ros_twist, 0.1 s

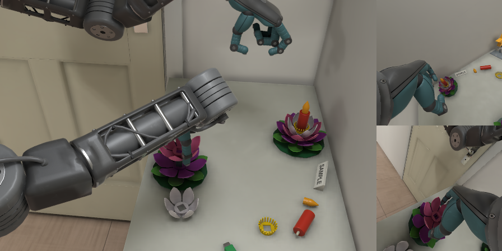R 552 35 79, -2 -1 -100, -45 90 0, 49, tips 15 2 124, 14 90 125, 6 44 68, -10 41 61. L 703 146 245, 0 -6 -100, -100 -1 0, 25, tips 16 -19 107, 16 -75 107, 6 -43 74, -10 -40 66. Base. Camera 639 -572 647, -9 76 -64, 99 11 0

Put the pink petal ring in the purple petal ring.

right_twist: {linear: {x: 0.000, y: 0.003, z: -0.041}, angular: {x: -0.09, y: -0.01, z: 0.05}}
right_gripper: {position: 0.035}
right_thumb: {thumb_x: 0.000, thumb_y: 0.000, thumb_z: 0.000}
right_index: {index_x: 0.000, index_y: 0.000, index_z: 0.000}
right_middle: {middle_x: 0.000, middle_y: 0.000, middle_z: 0.000}
right_ring: {ring_x: 0.000, ring_y: 0.000, ring_z: 0.000}
left_twist: {linear: {x: 0.000, y: 0.000, z: 0.000}, angular: {x: 0.00, y: 0.00, z: 0.00}}
left_gripper: {position: 0.025}
left_thumb: {thumb_x: 0.000, thumb_y: 0.000, thumb_z: 0.000}
left_index: {index_x: 0.000, index_y: 0.000, index_z: 0.000}
left_middle: {middle_x: 0.000, middle_y: 0.000, middle_z: 0.000}
left_ring: {ring_x: 0.000, ring_y: 0.000, ring_z: 0.000}
cmd_vel: {linear: {x: 0.000, y: 0.000}, angular: {z: 0.00}}
